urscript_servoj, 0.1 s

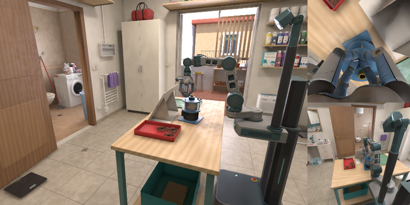R joints -34 34 7 89 -5 83 89, 558 96 231, 1 1 -100, 8 -100 -1, 8, tips 0 -12 157, 12 0 155, 0 14 156, -14 0 157. Torso joints 582. Base. Camera 291 1435 585, 36 -88 -29, -93 -38 -1
servoj([-0.5848, 0.5967, 0.1265, 1.5550, -0.0787, 1.4531, 1.5567])
rq_move(243)
set_thumb([0.000, -0.012, 0.157])
set_index([0.012, 0.000, 0.155])
set_middle([0.000, 0.014, 0.156])
set_ring([-0.014, 0.000, 0.157])
set_torso([0.582])
set_base([0.000, 0.000, 0.0000])

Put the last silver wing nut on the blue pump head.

servoj([-0.5787, 0.6094, 0.1478, 1.5514, -0.0430, 1.4353, 1.5222])
rq_move(255)
set_thumb([0.000, -0.006, 0.154])
set_index([0.007, 0.000, 0.152])
set_middle([0.000, 0.004, 0.151])
set_ring([-0.003, 0.000, 0.151])
set_base([0.000, 0.000, 0.0004])
